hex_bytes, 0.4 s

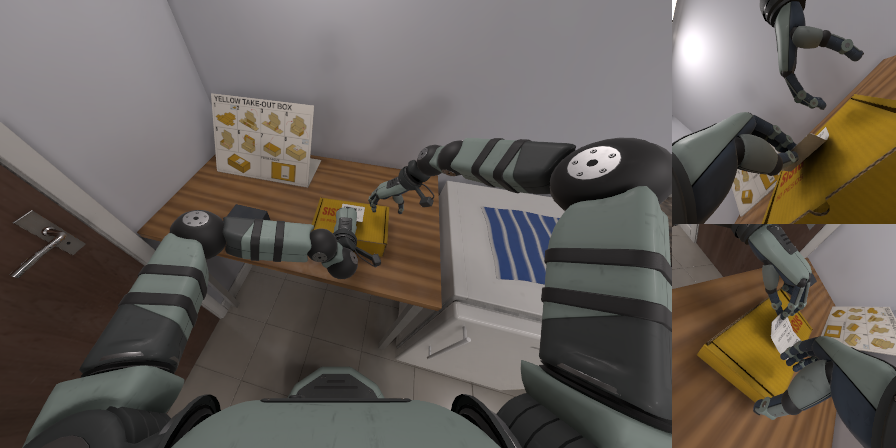R 154 506 453, 14 99 2, -96 13 26, 63, tips 13 1 105, 18 77 105, 3 78 105, -11 77 102. L 41 518 425, 5 77 64, -7 64 -77, 0, tips 12 -35 104, 19 -42 104, 6 -44 104, -9 -36 47. Base. Head 0 52. Camera 635, 0 79 62, 100 0 0

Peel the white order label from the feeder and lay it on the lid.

7FB8017FE80080080034880080080080080080080080080080080080080082381C800800800FFF800800800800800800800800800800800800800800800800800
